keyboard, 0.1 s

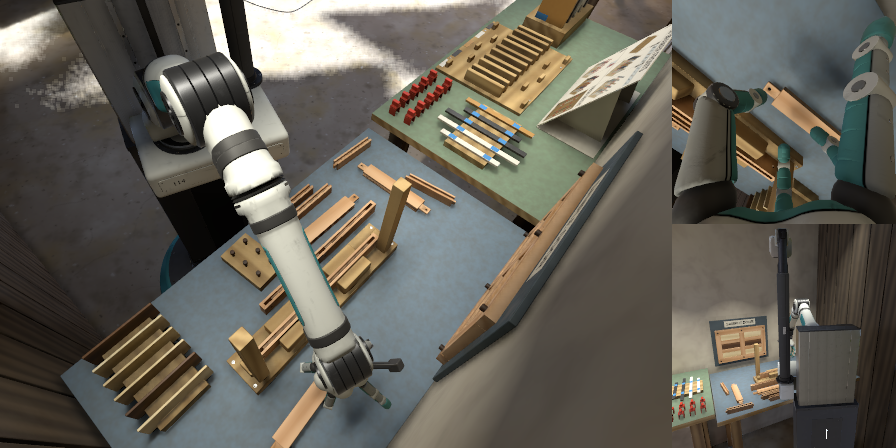R 44 829 172, 3 98 17, -80 12 -59, 73, tips 0 -45 147, 108 -35 134, 26 36 147, -26 36 147, -113 -37 129. Base. Camera 934, 4 85 53, 100 -5 0

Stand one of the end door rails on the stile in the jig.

> s1 e1
